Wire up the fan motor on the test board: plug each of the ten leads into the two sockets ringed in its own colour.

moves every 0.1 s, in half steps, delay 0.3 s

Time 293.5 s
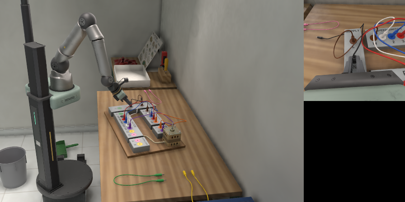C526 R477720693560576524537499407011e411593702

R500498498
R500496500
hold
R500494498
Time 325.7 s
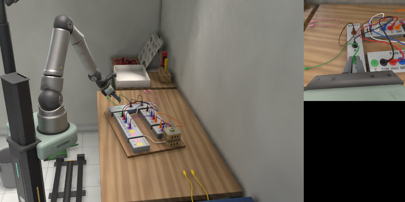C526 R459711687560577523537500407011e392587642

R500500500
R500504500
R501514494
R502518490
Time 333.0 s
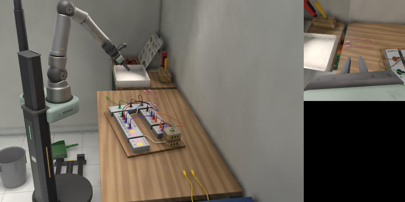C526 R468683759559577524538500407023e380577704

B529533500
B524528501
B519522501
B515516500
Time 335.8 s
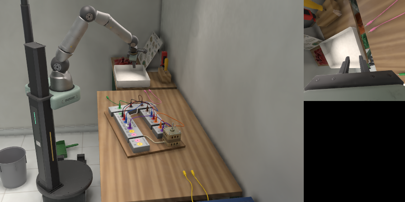C526 R478688790502589545487545412029e407587727

R510498443494520568504
R512510437493516562500
R511518429490512553500
R502528425490508541500
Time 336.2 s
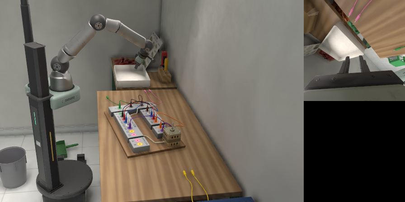C526 R482686778466580549451530418030e422599724

R487538424493506529500
R462548428497504516500
R438556438499500506500e487488461
R416562450
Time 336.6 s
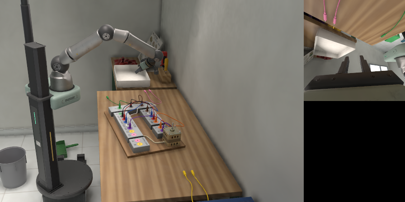C526 R483691763443567549438504422033e435613720

R400566459
R391568464
R392566466
R404558470
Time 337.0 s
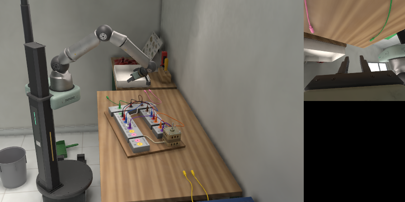C526 R468704750440564549437500422033e433612712

R419546475
R444534482
R465522490
R483510495
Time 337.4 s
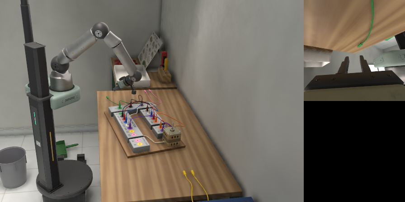C526 R445718743441564549437500422033e428607708

hold
hold
hold
hold
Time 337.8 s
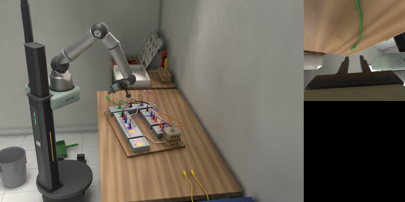C526 R439722741441564548437500422033e428607706

hold
hold
R502500498
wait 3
R493510505
R488520510
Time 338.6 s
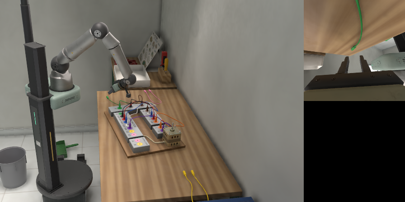C526 R439722740440564548437500422033e428607706

R483534515500502500500e514518492
R478546518
R476548518
R481542517
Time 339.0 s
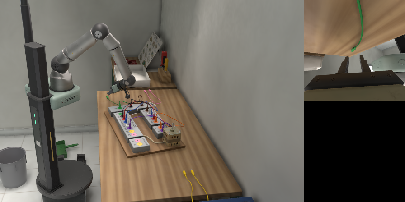C526 R437725742441564548437500422033e429608706

R488530510
R495518503
hold
hold
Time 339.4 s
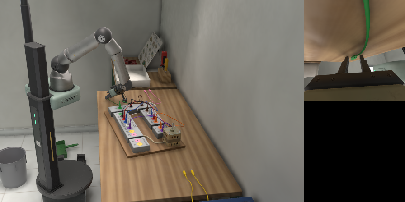C526 R433735746441564549436500423033e433614705

R498512502498500500467
hold
hold
hold
hold
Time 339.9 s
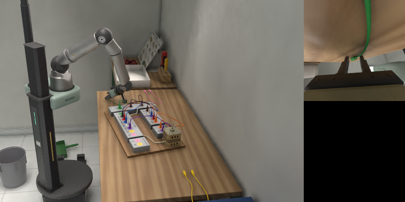C526 R433735746440564549436500423033e434615705

R494512499498500500500
hold
hold
R494500499
R494486497498500498500
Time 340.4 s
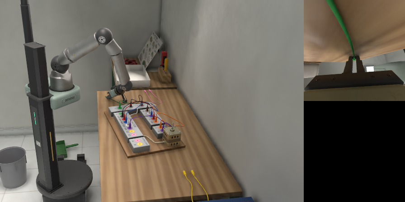C526 R433735746441563550436500423011e434615705

R500462490502498490500
R508442479505496483500
R514432466507494471500
R521426453507490461500
R525426440507486448500
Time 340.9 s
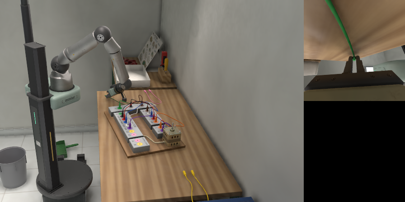C526 R433731745443566549437502423011e430610705

R531430430509484441500
R532430425505482438500
R534430423499478437500
R533434423495476438500
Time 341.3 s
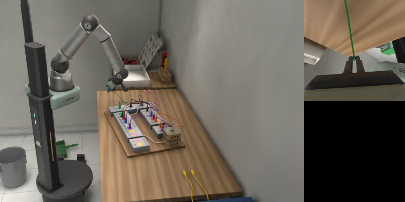C526 R437715735461578549447525419011e411593703

R535440421493476438500
R536452415489476439500
R537468411483476440500
R538488405479478439500
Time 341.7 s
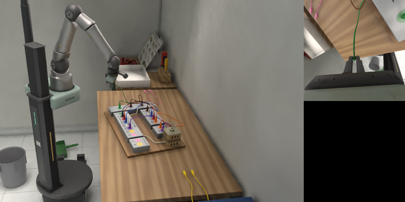C526 R444700718493588546478544413011e389581705

R538502401476478441500e482504464
R536518401473478446500
R536530403472482452500
R532546414476486463500
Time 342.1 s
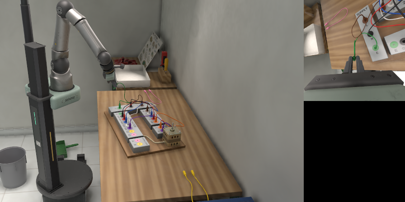C526 R452692701524589539510538408011e378578706

R526558427480490474500
R518562446489496484500
R512560466495498493500
R508546481496498497500
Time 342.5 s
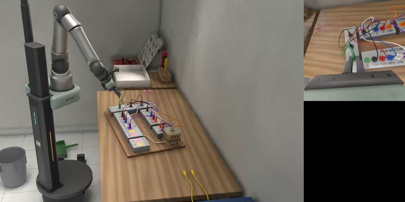C526 R460699677553580527535509407011e378583690

R504532491
R501516496
hold
hold
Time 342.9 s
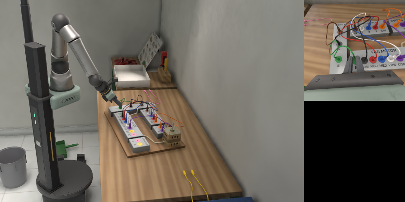C526 R463711668559577524537500407011e379592674

hold
hold
R500508500
R500516498
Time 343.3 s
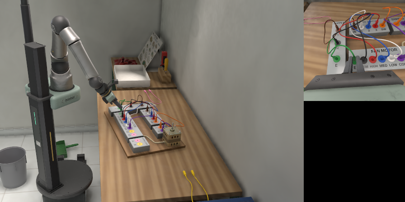C526 R463713667559577524537500407011e380594672

R501518496
R500514498
R500508500
hold
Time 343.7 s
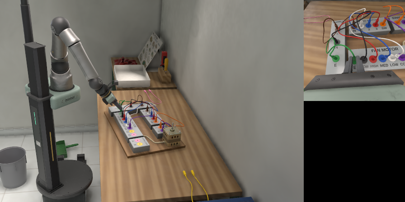C526 R463715667559577524537500407011e380595670

hold
R502512500
R502520500
R500524500
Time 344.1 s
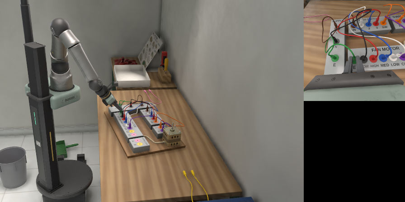C526 R463716667559577524537500407011e380596668

R500530500
R502526498
R502516498
R503502496
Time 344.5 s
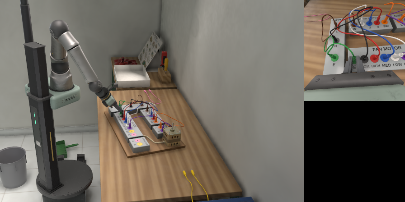C526 R463719667560577524538500407011e380598666

R503492496
R503490496
hold
hold
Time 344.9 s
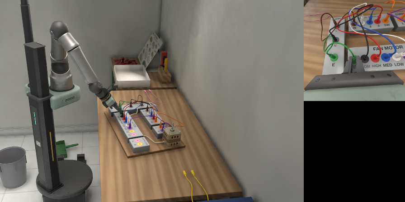C526 R463720667559577524538501407011e380599665

R501494496500502498512
R501498496
R500502498500500498500
R500500500
R494484497
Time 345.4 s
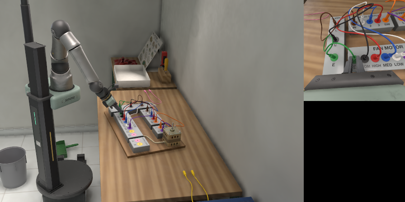C526 R463720667558578524538501407011e381598666

R487468496
R479450494
R477434492
R482420499504502503500
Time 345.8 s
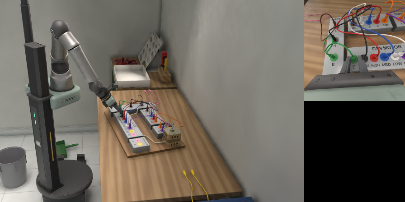C526 R463719667559577524537501407023e380597667

R492418513509504506500
R508430536516510511500
R522452559523516516500
R538478582530520524500
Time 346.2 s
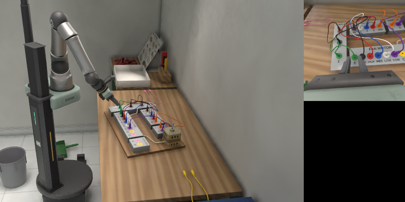C526 R458704665559577524536502407023e376587681

R549496600537524531500
R553504609540528536500e545508510
R553508611538530537500e550512507
R553508611536530539500e557516510
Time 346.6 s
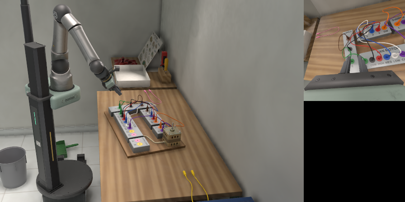C526 R463693678552580531525521405023e379582694

R555508612535530541500e563520512
R553514609533530543500e569526513
R550522607529530544503e575532514
R550530607526530545500e581538515
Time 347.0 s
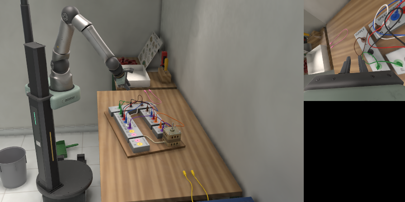C526 R474694703537581545494550414023e390584696

R550536605524530547500e586546518
R548542604524528549500
R546548602521528551500
R547548600517528552500
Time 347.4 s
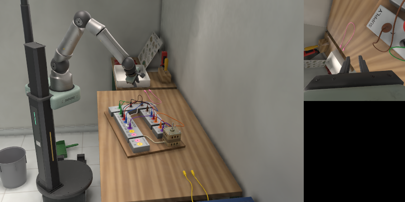C526 R486699727521580557457560432026e407591700

R547548600515526552500
R547546600513526551500
R545546596509524552500
R539540585508520546500
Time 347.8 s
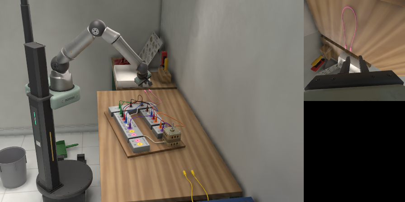C526 R496709750503575566424544453026e427605707

R534532569505516538500
R524522545503512527500
R515514529501508516500
R506506513501504506500
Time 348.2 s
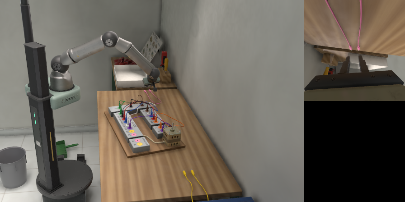C526 R505718769488569572407517469026e442624718

hold
hold
hold
hold
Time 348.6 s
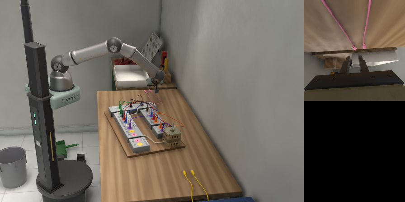C526 R510722778482564574403500476026e447633723

R499508506
R498520512
R494536519
R491546525
R491548525
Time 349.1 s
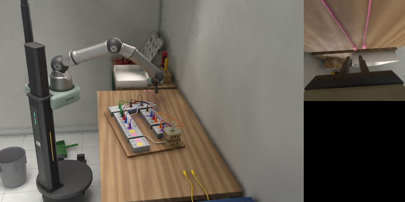C526 R510723779482564574403500477026e447633723

R494542521
R498528512
R499516506
R499514504
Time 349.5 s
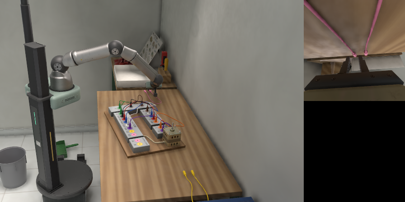C526 R508732784482564575403500476026e449639725

hold
hold
R499514504498500502474
hold
hold
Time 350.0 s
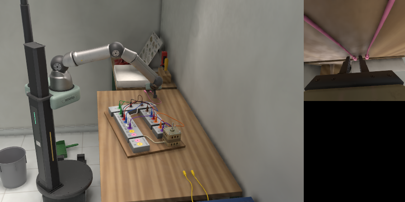C526 R508735785482564575403500477026e450641726

hold
hold
hold
R493500503
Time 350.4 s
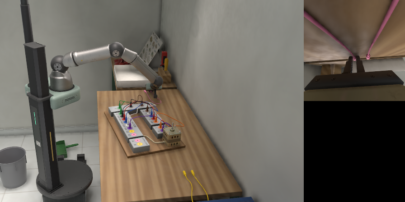C526 R509735785482564575403500477011e450641726

R493482503
R493446503500500500500
R496412501501498496500
R494386501500496490500
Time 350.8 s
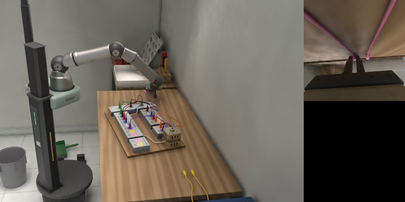C526 R508734785482564574403499477011e450641726

R493370503499494484500
R491364502496490475500
R491364502496486467500
R489364504495484462500
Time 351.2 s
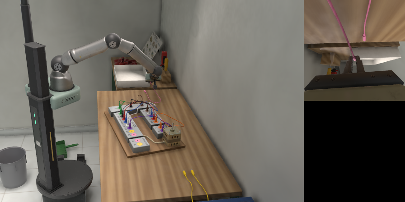C526 R507717786483565574403503476010e444627726

R489362502493484462500e427420499
R484364501493482462500
R478364496491482462500
R476362496489482461500
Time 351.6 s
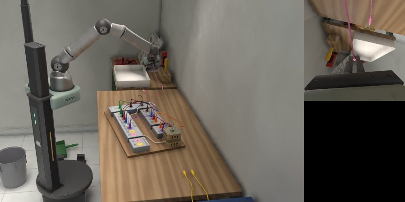C526 R505683787495571570411528465010e430606727

R474362495488480463500
R478364496486480465500
R482364499486480465500
R486364501486480465500
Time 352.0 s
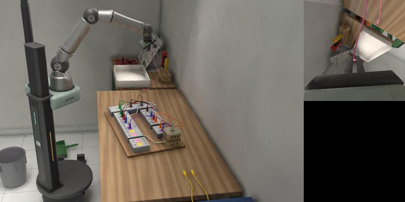C526 R500652786507576565429549450011e412590727

R492368501484480467500
R493384503485484471500
R495406503488486475500
R496432501491490484500
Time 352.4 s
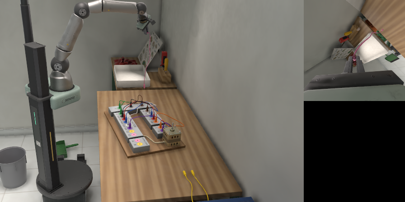C526 R496625785518579559450559437011e398583729

R498462500494494491500
R500484500
R500494500
hold
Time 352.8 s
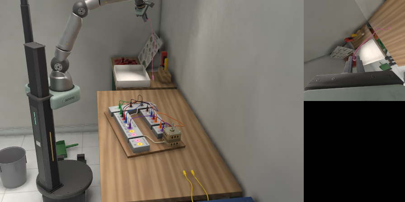C526 R494603786527581553469559426011e396582731

hold
hold
B498498500
B495494500
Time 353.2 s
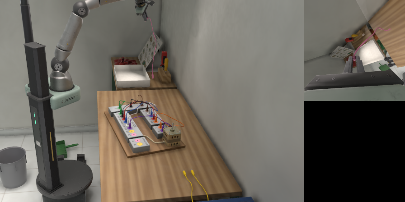C526 R495601786527581553470559425011e396582731

B492490500
B488487500
B484483500
B481478500
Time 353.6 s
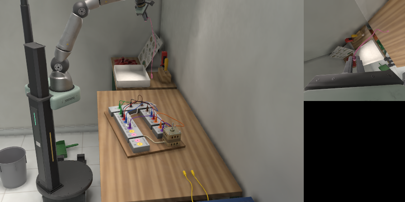C526 R495601784527581553470559425010e396582730

B478474500
B474471500
B471468500
B469465500
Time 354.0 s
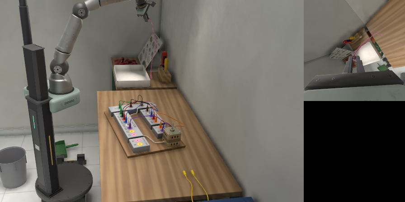C526 R497602773527581553470559425010e398582720

B466462501
B464459501
B462456500
B459454500
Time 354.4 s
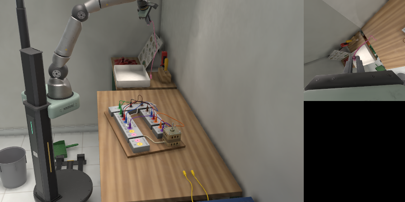C526 R500602753527581553470559425010e401582701

B457452500
B456450500
B454448500
B453447500
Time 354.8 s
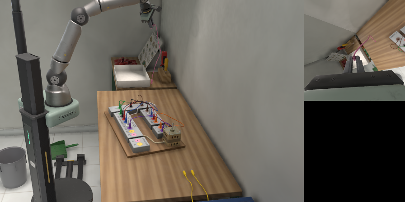C526 R505602727527581553470559425010e406582676

B453447500
B452446501
B452445501
R500500498 B452445500
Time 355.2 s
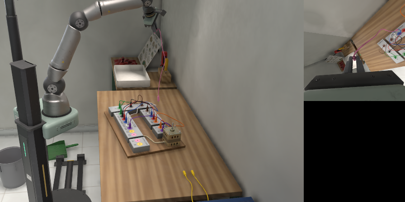C526 R511601697527581553470559425010e411582646

B452447500
B452447500
B453447500
B455449500
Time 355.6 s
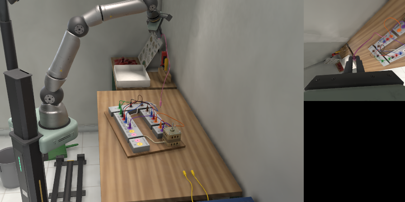C526 R516602665527581553470559425010e417582614

B456451501
B458453501
B460454500
B462457500
